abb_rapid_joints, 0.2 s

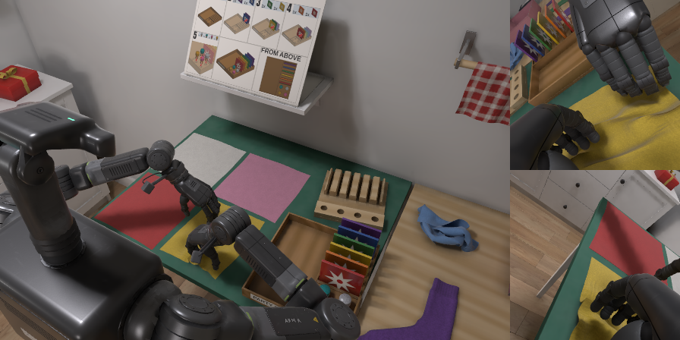R joints 50 34 -65 124 62 -72 -5, 317 -6 54, -1 -3 -100, 13 99 -3, 62, tips 15 9 125, 21 86 126, 4 85 125, -13 85 122, -27 87 109. L joints 54 41 -56 105 80 -72 -30, 428 98 58, -1 3 -100, -13 99 3, 61, tips 15 -9 124, 21 -85 125, 4 -85 125, -12 -85 121, -28 -89 109. Torso joints 262. Base. Camera -153 -475 956, 63 40 -67, 51 -86 -3
T_ROB_R: MoveAbsJ [50.5,33.5,-64.7,124.3,62.1,-71.8,-4.7], vmax, fine, tool0;
T_ROB_R: g_MoveTo 62.0;
T_ROB_R: Set_thumb [15.1,8.6,124.7];
T_ROB_R: Set_index [20.9,85.9,125.8];
T_ROB_R: Set_middle [4.3,85.4,125.3];
T_ROB_R: Set_ring [-12.7,85.2,121.8];
T_ROB_R: Set_little [-27.3,87.0,109.0];
T_ROB_L: MoveAbsJ [53.8,40.5,-55.8,105.4,80.0,-71.6,-30.4], vmax, fine, tool0;
T_ROB_L: g_MoveTo 61.0;
T_ROB_L: Set_thumb [15.0,-8.9,124.3];
T_ROB_L: Set_index [20.9,-84.9,125.3];
T_ROB_L: Set_middle [4.3,-85.1,125.0];
T_ROB_L: Set_ring [-12.5,-85.3,121.4];
T_ROB_L: Set_little [-27.9,-88.8,108.7];
Set_torso [262.1];
Set_base [0.0,0.0,0.0];

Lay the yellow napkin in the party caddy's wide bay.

T_ROB_R: MoveAbsJ [51.0,31.3,-65.4,122.2,63.3,-71.0,-7.8], vmax, fine, tool0;
T_ROB_R: g_MoveTo 55.8;
T_ROB_R: Set_thumb [15.0,13.9,124.7];
T_ROB_R: Set_index [20.9,82.3,125.8];
T_ROB_R: Set_middle [4.3,83.2,125.4];
T_ROB_R: Set_ring [-12.7,83.1,121.8];
T_ROB_R: Set_little [-27.3,84.4,109.0];
T_ROB_L: MoveAbsJ [57.1,34.7,-56.1,94.9,83.0,-73.2,-39.0], vmax, fine, tool0;
T_ROB_L: g_MoveTo 53.6;
T_ROB_L: Set_thumb [15.4,-17.6,123.8];
T_ROB_L: Set_index [20.9,-80.8,125.3];
T_ROB_L: Set_middle [4.3,-83.3,125.0];
T_ROB_L: Set_ring [-12.5,-82.8,121.4];
T_ROB_L: Set_little [-27.8,-84.7,108.8];
